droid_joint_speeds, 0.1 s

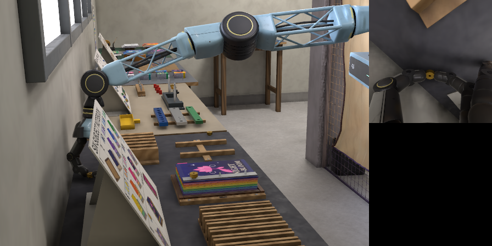R joints -5 90 42 26 -36 65 -140, 993 275 9, 6 18 -98, -94 35 1, 16, tips 0 -22 157, 30 120 162, 0 17 159, -30 118 163. Torso joints 588. Camera 561 1594 526, 11 -96 -26, -99 -10 -2

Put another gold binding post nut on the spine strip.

[0.15, -0.27, -0.01, 0.44, 0.02, -0.10, 0.13, 0.99, 0.000, 0.000, 0.000, 0.000, -0.026, 0.012, 0.000, 0.000, 0.000, 0.000, -0.021, 0.018, 0.000]
